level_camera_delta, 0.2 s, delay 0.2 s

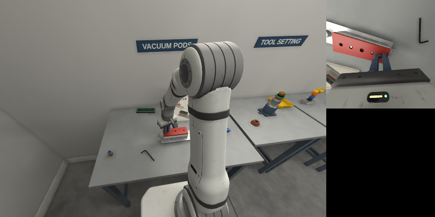R 23 601 458, -1 100 0, -86 -1 -51, 10. Base. Camera 691, 0 67 75, 100 0 0

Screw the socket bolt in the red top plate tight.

R501500500500497500510 B500500500
